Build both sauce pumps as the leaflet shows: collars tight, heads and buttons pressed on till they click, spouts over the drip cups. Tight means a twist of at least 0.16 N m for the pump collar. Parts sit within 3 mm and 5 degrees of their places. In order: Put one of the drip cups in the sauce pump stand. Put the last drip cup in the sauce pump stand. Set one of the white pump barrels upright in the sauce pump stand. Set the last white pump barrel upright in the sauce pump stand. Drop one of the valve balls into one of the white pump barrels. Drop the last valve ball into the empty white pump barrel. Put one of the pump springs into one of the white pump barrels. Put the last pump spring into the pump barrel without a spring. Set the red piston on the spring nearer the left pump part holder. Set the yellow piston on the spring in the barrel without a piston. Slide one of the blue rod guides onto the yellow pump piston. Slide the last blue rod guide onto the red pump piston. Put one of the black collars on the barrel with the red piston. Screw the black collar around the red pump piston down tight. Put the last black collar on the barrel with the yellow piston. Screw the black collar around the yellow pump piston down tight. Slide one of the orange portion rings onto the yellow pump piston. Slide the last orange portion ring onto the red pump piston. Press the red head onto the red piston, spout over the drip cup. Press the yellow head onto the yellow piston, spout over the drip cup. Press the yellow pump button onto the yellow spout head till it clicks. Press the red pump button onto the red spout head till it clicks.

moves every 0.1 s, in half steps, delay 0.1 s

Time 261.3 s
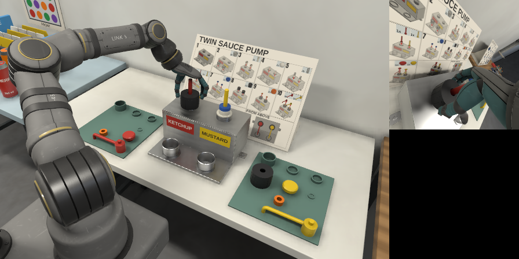C536 R499613448499600500599501511061t512502604i520576605m505576605e424561384

R503506497500372500500
R501506498500372500500
R501502498500372500500
R500494500503372500500
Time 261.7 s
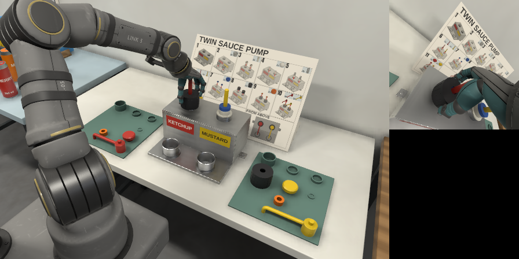C536 R499614447499600498564502577061t512502604i520576606m505576605e436539372

R502490501504372501500e624478470
R502490504504372501500
R500494506503370503500
R502498504503370503500
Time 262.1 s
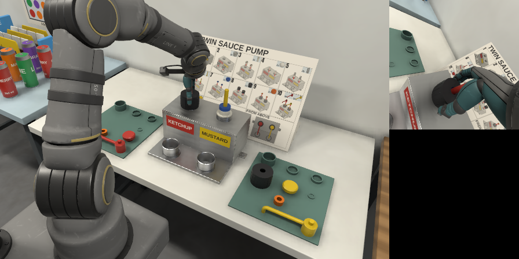C536 R499613447501600499493502600061t512502604i520576605m505576605e459532365

R502500501502370504500
R501502498502372504500
R501502498499378504500
R503502497499414504500
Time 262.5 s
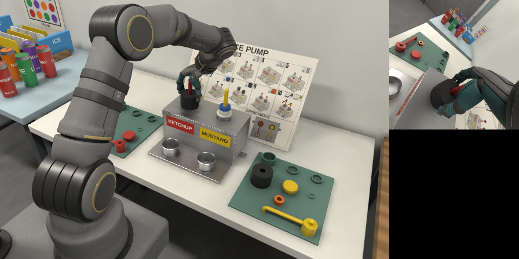C536 R499613448501600500425501567061t512502604i520576605m505576605e471541374

R503502497499456502500
hold
hold
hold
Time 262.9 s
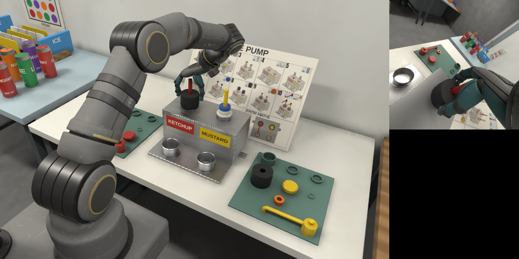C536 R499613447500600500410500543061t512502604i520576605m505576605e477549379

Rt500503500i500498500m500497500
R502502501500502500500t500505500i500496500m500495500
Rt500505500i500496500m500495500
Rt500505500i500496500m500495500
R500502500500502500500t500501500i500500499m500499500
Rt500509500i500497500m500496499
R500502500500504500500t501517499i499493500m500492499
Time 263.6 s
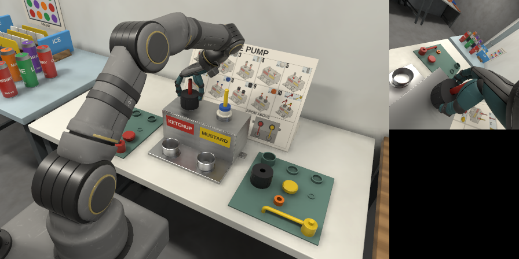C536 R499613448500600500410500544054t513506604i520573605m505572606e477549379

R500502500500504500500t501522497i499490500m500490498
R500502500500512500500
R500502500502522501500t502522497i499489499m500488498e485482493
R500502500502546501500
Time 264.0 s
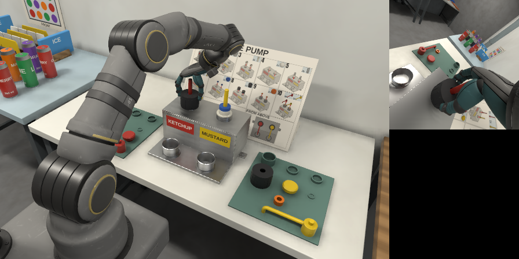C536 R499613448500600500411500546051t512508604i520572605m505572605e476548379

R500502500500568500500
R500502500500592500500
R500502500500608500500
R500502500500620500500
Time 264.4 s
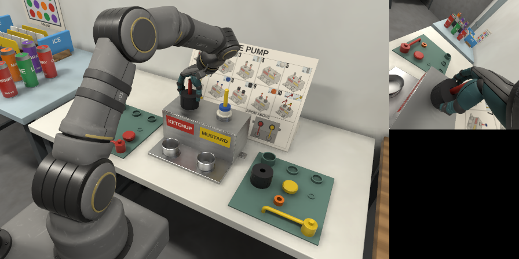C536 R499613448500600500433500574051t513508605i521571605m505571605e471541374

R500502500500624500500
R498502499500624500500e428466461
R498504499500624500500
R498506499500624500500
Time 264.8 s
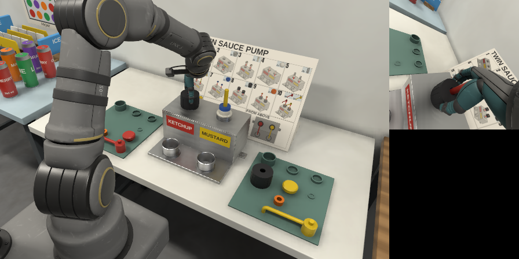C536 R499613447500600500500500600051t513508605i521571605m505571605e460532365

R500506500500624500500
R500504500498624499500e337582565
R500500503498624496500
R500500503498624496500
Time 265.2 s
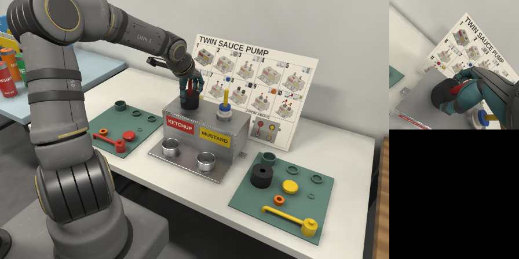C536 R499613447498600500567501574051t513508605i521571605m505571605e440536369

R500500503498624496500
R500500503500624497500
R502500501497626497500
R500500500498626499500t507522497
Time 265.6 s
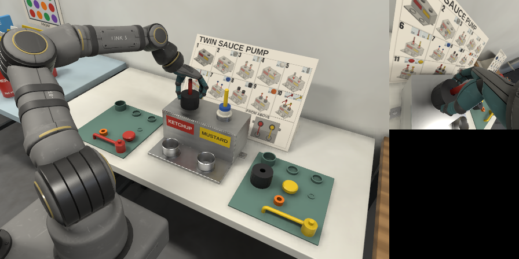C536 R499613448499600501600501509051t509508604i521571605m506571605e423559382

R501502498497620500500
R501502498500484500500t515521498
Rt521521498i496490500
R498502499t524522498
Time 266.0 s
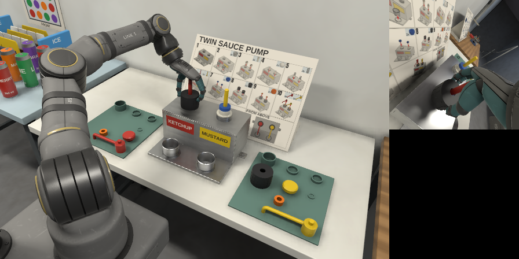C536 R499613448500600502588501452049t499509603i522570605m506571605e432569391

hold
Rt509523496m500491498
hold
R502504507498514499500
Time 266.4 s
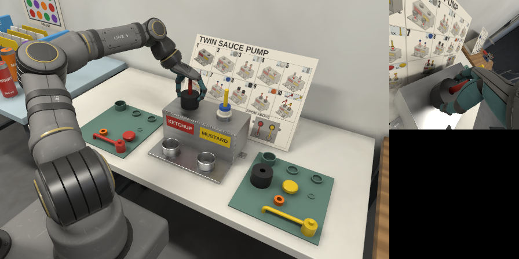C536 R499613447499600502598501479050t512508605i519572606m504570605e426564387

R502504507498530499500
R502504507500542500500
R503504505499544502500
R502504504499532502500t516522497
